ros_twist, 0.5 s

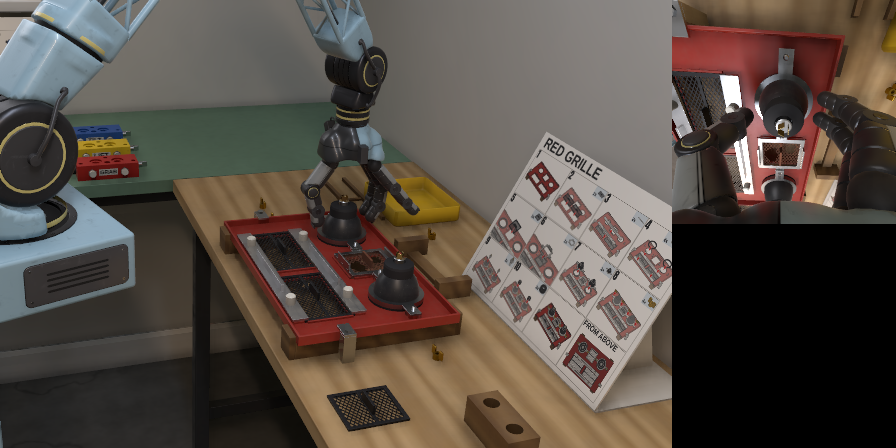R 694 67 51, 0 0 -100, 95 -30 0, 82, tips 0 -54 176, 30 52 178, 0 51 178, -30 123 159. Camera -332 -1118 728, 59 70 -41, 78 -62 6

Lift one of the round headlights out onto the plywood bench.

twist: {linear: {x: 0.001, y: 0.000, z: -0.023}, angular: {x: 0.00, y: 0.00, z: 0.00}}
gripper: {position: 0.079}
thumb: {thumb_x: 0.000, thumb_y: 0.004, thumb_z: 0.000}
index: {index_x: 0.000, index_y: -0.004, index_z: 0.001}
middle: {middle_x: 0.000, middle_y: -0.005, middle_z: 0.000}
ring: {ring_x: 0.000, ring_y: 0.000, ring_z: 0.000}
